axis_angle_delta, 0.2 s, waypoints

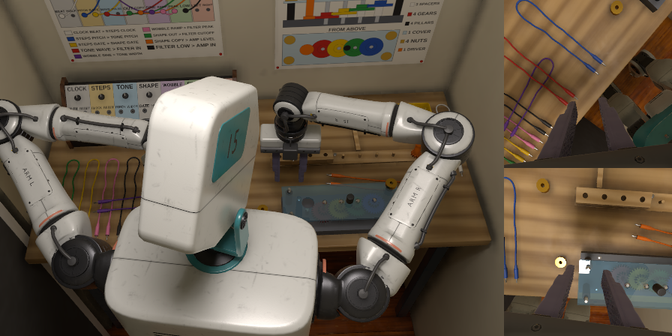R 401 -98 138, 0 -1 -100, 7 -100 1, 45. L 280 140 148, 0 0 -100, -57 -83 0, 36. Base. Camera -299 -128 1178, 56 10 -82, 13 -99 -3

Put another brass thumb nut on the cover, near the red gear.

right position: -2.7 5.7 -4.0; rotation: 0.95 -0.29 0.12 0.8
left position: 0.0 0.0 0.0; rotation: -0.83 -0.55 0.10 0.4
base: 0.0 0.0 0.0
